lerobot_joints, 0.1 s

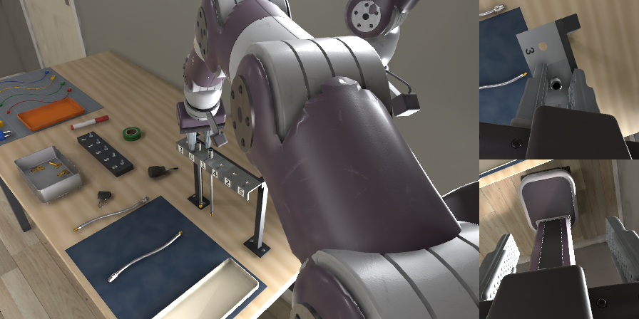R joints -14 8 21 126 0 25 14, 329 -122 384, 0 0 -100, 0 -100 0, 94. L joints -21 72 5 53 0 28 0, 644 -38 250, 34 -13 -93, -36 -93 0, 26. Torso joints 936. Camera 50 316 738, 62 -49 -61, -60 -80 4
{"right_j1.pos": -14.2, "right_j2.pos": 8.1, "right_j3.pos": 20.8, "right_j4.pos": 126.1, "right_j5.pos": 0.0, "right_j6.pos": 25.0, "right_j7.pos": 14.2, "right_grip.pos": 100, "left_j1.pos": -21.2, "left_j2.pos": 72.5, "left_j3.pos": 4.8, "left_j4.pos": 53.2, "left_j5.pos": -0.1, "left_j6.pos": 27.9, "left_j7.pos": 0.3, "left_grip.pos": 27, "t1.pos": 936.3}

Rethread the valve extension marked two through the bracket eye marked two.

{"right_j1.pos": -14.2, "right_j2.pos": 8.0, "right_j3.pos": 20.8, "right_j4.pos": 126.2, "right_j5.pos": 0.0, "right_j6.pos": 25.0, "right_j7.pos": 14.2, "right_grip.pos": 100, "left_j1.pos": -21.2, "left_j2.pos": 72.6, "left_j3.pos": 4.7, "left_j4.pos": 53.0, "left_j5.pos": -0.1, "left_j6.pos": 28.1, "left_j7.pos": 0.2, "left_grip.pos": 0, "t1.pos": 936.3}
